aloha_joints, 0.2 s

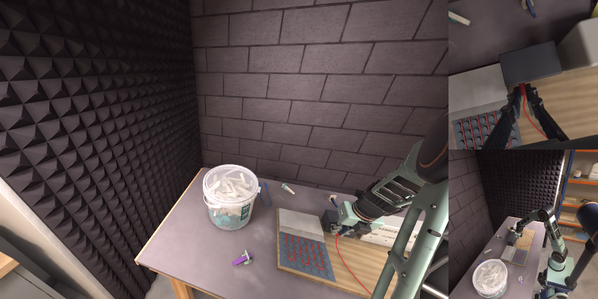R joints 19 22 -8 118 20 28 -43, 482 -188 76, 26 -1 -96, 0 -100 1, 13. Torso joints 395. Base. Camera 9 159 658, 84 23 -49, 26 -96 0
[0.338, 0.389, -0.136, 2.051, 0.345, 0.482, -0.748, 0.10, 0.395, 0.000, 0.000, 0.000]

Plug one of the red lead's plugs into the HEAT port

[0.351, 0.386, -0.132, 2.052, 0.352, 0.493, -0.761, 0.23, 0.395, 0.000, 0.000, 0.000]
